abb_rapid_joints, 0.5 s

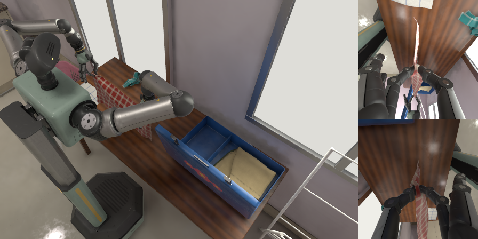R joints 115 47 -119 133 -63 7 -7, 393 -170 285, -1 14 -99, -100 -1 1, 0, tips 0 -7 145, 23 84 143, 0 6 148, -23 78 145. L joints 127 80 -125 130 -68 20 -37, 388 278 324, 1 -40 -92, 100 1 1, 0, tips 0 7 145, 23 -77 146, 0 -7 148, -23 -78 145. Torso joints 852. Base. Camera -183 -886 1452, 45 39 -80, 65 -76 0
T_ROB_R: MoveAbsJ [115.1,46.6,-119.3,133.0,-63.2,6.7,-6.5], vmax, fine, tool0;
T_ROB_R: g_MoveTo 0.0;
T_ROB_R: Set_thumb [0.0,-7.2,145.4];
T_ROB_R: Set_index [23.0,83.6,143.3];
T_ROB_R: Set_middle [0.0,6.4,148.0];
T_ROB_R: Set_ring [-23.0,77.9,145.0];
T_ROB_L: MoveAbsJ [127.0,79.8,-125.4,130.1,-68.0,19.8,-37.0], vmax, fine, tool0;
T_ROB_L: g_MoveTo 0.0;
T_ROB_L: Set_thumb [0.0,7.1,144.9];
T_ROB_L: Set_index [23.0,-77.5,145.5];
T_ROB_L: Set_middle [0.0,-7.0,148.0];
T_ROB_L: Set_ring [-23.0,-78.2,144.7];
Set_torso [851.8];
Set_base [0.0,0.0,0.0];

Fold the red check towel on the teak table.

T_ROB_R: MoveAbsJ [111.5,44.5,-120.9,126.6,-61.1,5.1,-11.2], vmax, fine, tool0;
T_ROB_R: Set_thumb [0.0,7.9,137.9];
T_ROB_R: Set_index [23.0,88.5,139.7];
T_ROB_R: Set_middle [0.0,-16.6,135.6];
T_ROB_R: Set_ring [-23.0,78.0,144.9];
T_ROB_L: MoveAbsJ [117.7,81.3,-123.4,126.0,-62.3,19.0,-42.8], vmax, fine, tool0;
T_ROB_L: Set_thumb [0.0,-6.9,138.0];
T_ROB_L: Set_index [23.0,-77.4,145.6];
T_ROB_L: Set_middle [0.0,16.6,135.1];
T_ROB_L: Set_ring [-23.0,-77.9,144.8];
Set_base [-0.1,-0.1,0.0];
